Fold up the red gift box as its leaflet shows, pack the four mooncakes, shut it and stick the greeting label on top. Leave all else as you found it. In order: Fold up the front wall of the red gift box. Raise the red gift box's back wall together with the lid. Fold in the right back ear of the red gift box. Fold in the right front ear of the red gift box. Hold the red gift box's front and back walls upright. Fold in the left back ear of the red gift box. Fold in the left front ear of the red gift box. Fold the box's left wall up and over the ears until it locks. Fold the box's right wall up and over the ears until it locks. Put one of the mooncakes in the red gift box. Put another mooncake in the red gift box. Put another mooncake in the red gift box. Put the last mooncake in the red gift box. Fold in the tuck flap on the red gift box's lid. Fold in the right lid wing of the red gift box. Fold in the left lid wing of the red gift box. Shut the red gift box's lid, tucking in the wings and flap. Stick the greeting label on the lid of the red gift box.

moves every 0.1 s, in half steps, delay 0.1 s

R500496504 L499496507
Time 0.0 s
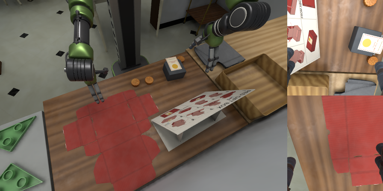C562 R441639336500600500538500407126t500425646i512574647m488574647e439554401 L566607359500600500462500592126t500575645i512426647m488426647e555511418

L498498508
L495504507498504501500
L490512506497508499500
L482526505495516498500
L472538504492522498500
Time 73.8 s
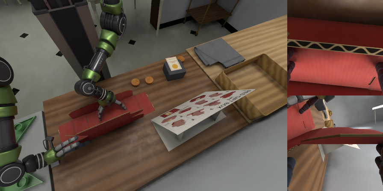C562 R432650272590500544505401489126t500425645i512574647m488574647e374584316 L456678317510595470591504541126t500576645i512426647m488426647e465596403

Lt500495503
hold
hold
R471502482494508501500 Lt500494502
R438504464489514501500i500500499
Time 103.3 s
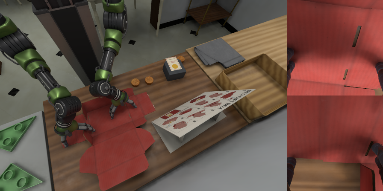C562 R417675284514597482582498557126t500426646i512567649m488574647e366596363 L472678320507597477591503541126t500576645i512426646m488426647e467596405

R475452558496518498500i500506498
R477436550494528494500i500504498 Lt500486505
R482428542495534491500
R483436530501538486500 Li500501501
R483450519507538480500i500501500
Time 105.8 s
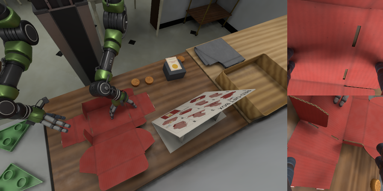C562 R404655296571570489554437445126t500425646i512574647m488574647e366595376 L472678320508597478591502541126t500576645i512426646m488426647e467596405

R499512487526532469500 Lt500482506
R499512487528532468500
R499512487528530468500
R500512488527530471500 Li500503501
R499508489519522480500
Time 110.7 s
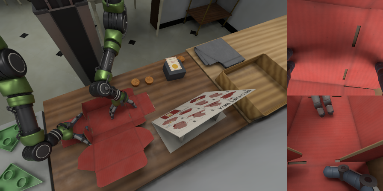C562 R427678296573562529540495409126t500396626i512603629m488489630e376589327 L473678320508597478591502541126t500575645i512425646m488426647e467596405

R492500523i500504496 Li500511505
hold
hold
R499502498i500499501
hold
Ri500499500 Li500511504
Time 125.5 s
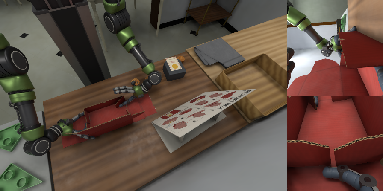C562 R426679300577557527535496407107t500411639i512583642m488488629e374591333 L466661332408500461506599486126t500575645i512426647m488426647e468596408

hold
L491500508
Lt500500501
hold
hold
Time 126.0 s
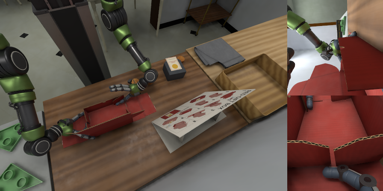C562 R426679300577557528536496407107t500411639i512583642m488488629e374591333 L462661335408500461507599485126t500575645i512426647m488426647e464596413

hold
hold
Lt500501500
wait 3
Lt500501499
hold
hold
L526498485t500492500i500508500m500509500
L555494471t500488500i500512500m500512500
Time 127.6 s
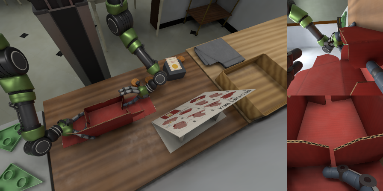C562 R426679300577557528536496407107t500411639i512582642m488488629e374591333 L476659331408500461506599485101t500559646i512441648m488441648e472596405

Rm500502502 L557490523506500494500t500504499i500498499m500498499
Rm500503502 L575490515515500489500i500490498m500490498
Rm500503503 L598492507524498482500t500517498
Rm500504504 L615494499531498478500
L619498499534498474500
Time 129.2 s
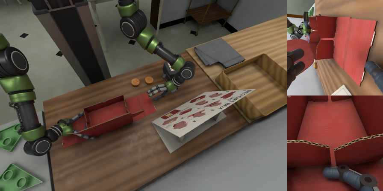C562 R426679300577557528536496407108t500411639i512583642m488489629e374591333 L516664337416540465537591515099t500558645i512443647m488443647e488593396

L493512495501500497500
L486520492502502496500
L481520490
L478514489
L479508491
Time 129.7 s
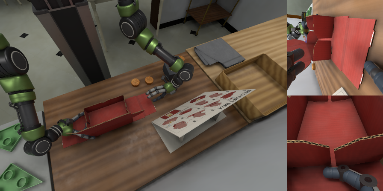C562 R426679300577557528536496407108t500411639i512583642m488489629e374591333 L514667336416542466539591516096t500556646i512443647m488443647e488593396

L480506493t500504500
L481504495
L481504495t500507500
L481504495t500507499
Lt500508499
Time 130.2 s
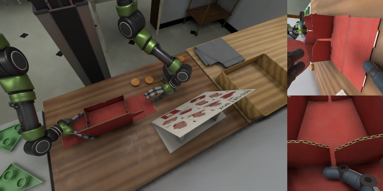C562 R426679300577558528536496407108t500411639i512583642m488489629e374591333 L513667335417544466541590517095t500555646i512443647m488443647e486593396

Lt500508499
Lt500508499
Lt500508499
Lt500509499
L487506498495500507500
L493502499493500516500t500509499
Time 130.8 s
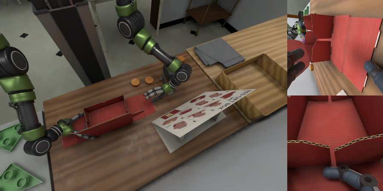C562 R426679300577558527536496407108t500411639i512583642m488489629e374591332 L512667335417545466542589517097t500557645i512443647m488443647e485593396

L499496503488500527500t500509499
L505492504486500536500t500509499
L506486506483500539500
L503482505486500536500t500507499
L499478503487500530500
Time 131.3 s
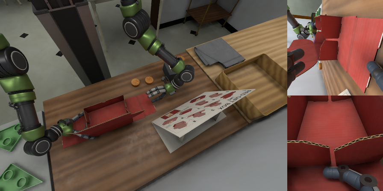C562 R426679300577557528536496407108t500411639i512583642m488489629e374591333 L514665336412529464527596511103t500563645i512443647m488443647e492591394

L497482502491500521500t500501500
Lt500497501
L494492501t500493502
Lt500490503
Lt500488503
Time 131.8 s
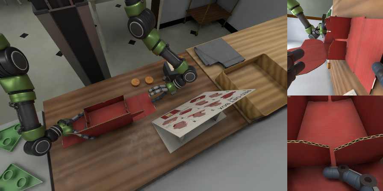C562 R426679300577558527536496407108t500411639i512583642m488489629e374591333 L515662336409519463518598507109t500569643i512443647m488443647e498589392

Lt500487503
L490498499t500487502
Lt500487502
Lt500488502
hold
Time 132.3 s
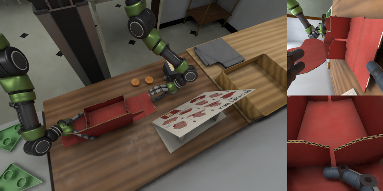C562 R426679300577558527536496407108t500411639i512583642m488489629e374591333 L515662336409520463518598508100t500560645i512443647m488443647e498589392

hold
R502508503 Lt500493501
hold
L483492498497500506500t500495501
L479482496498500508500t500496501
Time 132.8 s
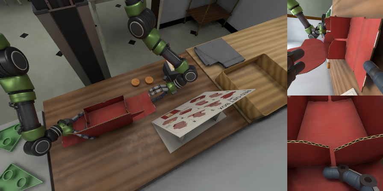C562 R426679300577558527536496407108t500411639i512583642m488489629e374591333 L516662336409520463519598508096t500555646i512443647m488443647e498589392

L473474492497500506500t500497501
L466468489499500503500
L458466487501500497500t500498501
L450466485503500494500t500499501
L441468481506502487500t500500501
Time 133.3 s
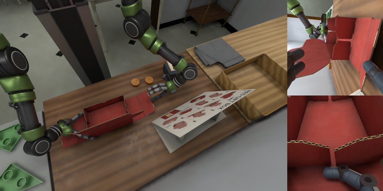C562 R426679300577558527536496407108t500411639i512583642m488489629e374591333 L513656335410523463521597508095t500555646i512443647m488443647e492591394

L435472479507502484500t500502501
L432478477510500481500t500505500
L433482478509500479500t500509500
L455476486507500484500t500512499
L487468501t500514498
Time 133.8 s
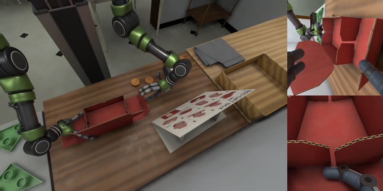C562 R426679300577557527536496407108t500411639i512583642m488489629e374591333 L503651331415539465536592515089t500548647i512443647m488443647e479595400

L521482513t500515498
L547504522t500510498
L560532526t500500499
L560552526t500496500
L552568523
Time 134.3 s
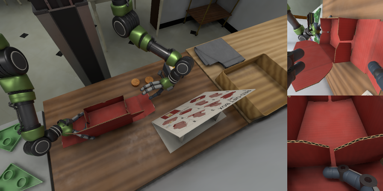C562 R426679300577557527536496407108t500411639i512583642m488489629e374591333 L508651333415541466538591515103t500562645i512443647m488443647e479595400

L542576518t500497501
L526562513
Lt500499500
L505516504
hold
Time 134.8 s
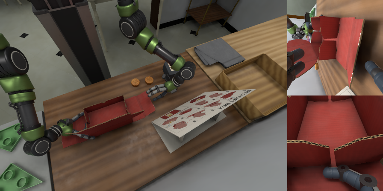C562 R426679300577557527536496407108t500411639i512583642m488489629e374591333 L515662336415540466537592515099t500558646i512443647m488443647e488593396

hold
hold
Rt500501500i500500501m500500501
Ri500499502m500501502
Rt500501500i500496503m500501503
Rt500501501i500494504m500503505
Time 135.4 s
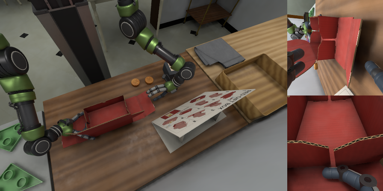C562 R426679300577557527536495407110t500410637i512585642m488488628e374591333 L515663336415541466538591515099t500558645i512443647m488443647e488593396

Ri500491505m500504507
Rt500502501i500489505m500506507
Rt500502501i500493503m500508508
hold
hold
Rt500498498i500503498m500504502
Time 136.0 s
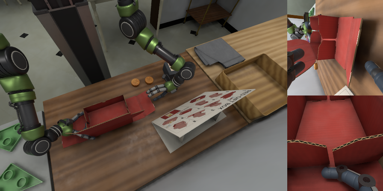C562 R426679300577558526535495407110t500408636i512583643m488487628e374591333 L515663336415541466538591515099t500558645i512443647m488443647e488593396

Rt500497498i500505497m500506503
Rt500497498i500506497m500508505
Ri500503499m500510507
Rt500501501i500498502m500510509
Rt500502502i500492505
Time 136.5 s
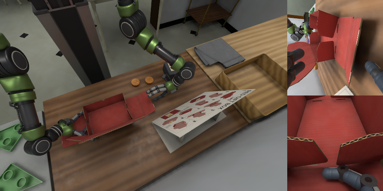C562 R427679300577558527536495407118t500405634i512591639m488489627e374591333 L515663336415541466537591515099t500558645i512443647m488443647e488593396

hold
hold
Rt500503501m500501504
Rt500502500
Rm500500504
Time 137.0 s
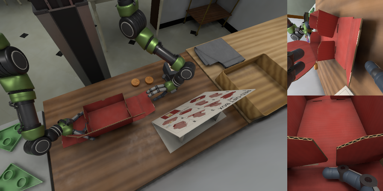C562 R426679300578557526535495407114t500407635i512587641m488488627e374591334 L515663336415541466537591515099t500558645i512443647m488443647e488593396

Rm500501505
Rt500502502i500497502m500503506
Rm500506508
R499508507 L496500500
L476508495
L454516487
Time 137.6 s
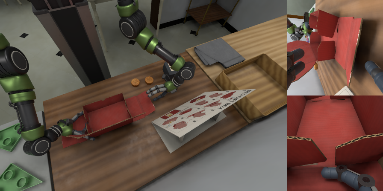C562 R426679300577558526536495407113t500407635i512587641m488487628e374591333 L515663336415541466538591515099t500558645i512443647m488443647e488593396

L437516483
L434508477
L436500476
L442492478
L454476484
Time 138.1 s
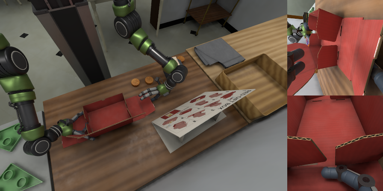C562 R426679300577558526536495407113t500407635i512587641m488487629e374591333 L504665332415541466538591516099t500559645i512443647m488443647e482594398

L468458488498500501500
L474442491496500505500
L474432491494500510500
L468428488492500518500
L461428483490500527500
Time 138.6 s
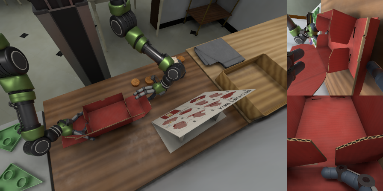C562 R426679300577558526536495407114t500407635i512587641m488487629e374591333 L497656330415538465536592514100t500560645i512443647m488443647e476595401

L451434479486500536500t500497501
L444442479482500542500
L436456476482500542500
L433468476485500538500
L436482476489500529500
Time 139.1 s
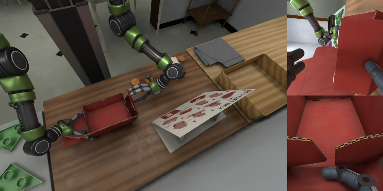C562 R426679299577558526536495407113t500407635i512587641m488486629e374591333 L487644326408515462514599505099t500559646i512442647m488443647e475595402

L443490480
L460496486t500499500
hold
hold
hold
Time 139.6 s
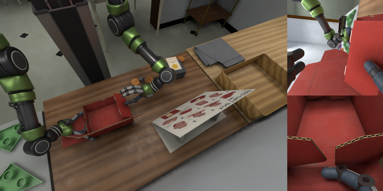C562 R426679300577558526536495407113t500407635i512587641m488486629e374591333 L479642323408504462504600502097t500557646i512442647m488443647e473596403

L497500499t500501500
hold
L501502502t500497500i500504500m500504500
L522508511502500495500t500489500i500511500m500512500
L547514522506500485500t500489500i500512500
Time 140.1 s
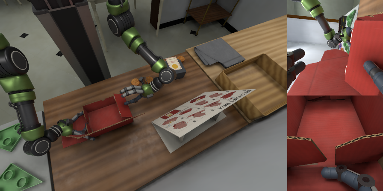C562 R426679299577558526536495407113t500407635i512587641m488486629e374591333 L479642323408504462504600502093t500555646i512445647m488445647e473596403

L571526531508498477500t500489500i500512500m500512500
L582536536512498473500t500496500i500503500m500503500
L589546539513500470500t500486498i500511499m500511499
L593552542514500467500t500475495i500519498m500520498
L598550543514500467500t500474494i500522497m500522497
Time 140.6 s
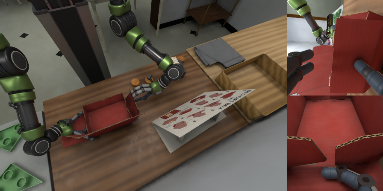C562 R426679299577558526536495407113t500407635i512587641m488486629e374591333 L493649328410520462519598508059t500537645i512461646m488461646e476595402

L601546544513500470500t500511502i500494501m500494501
L599542545510500473500t500520504
L591544543510502476500t500519503
L572552542509502479500i500495500
L553558537509500479500
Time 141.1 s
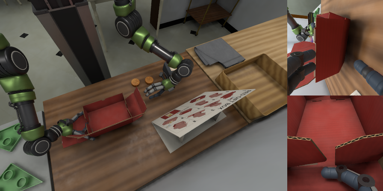C562 R426679299577558526536495407113t500407635i512587641m488486629e374591333 L512658337415539464536592515064t500541646i512460647m488460647e483594399

L531546526
L515528514504500491500
hold
hold
hold
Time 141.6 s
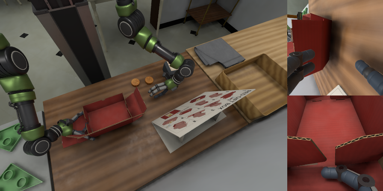C562 R426679299577558526536495407113t500407635i512587641m488486629e374591333 L517665341418547466543588518065t500542646i512459647m488459647e486593398

hold
Rt500499499i500502498m500504502
Rt500498498i500507494m500507502
Rt500497498m500509503
Rt500498499i500505495m500511506
Rt500500501i500494503m500511509
Rt500502501i500486508m500508508
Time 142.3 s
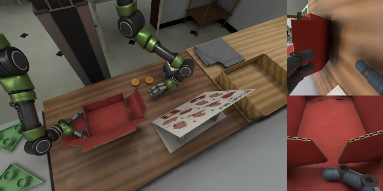C562 R427679300577558527536495407121t500403633i512594636m488489626e374591333 L517666341418547466543588518065t500542646i512459647m488459647e486593398

Rt500502501m500505507
Rm500503506
Rm500502506
hold
hold
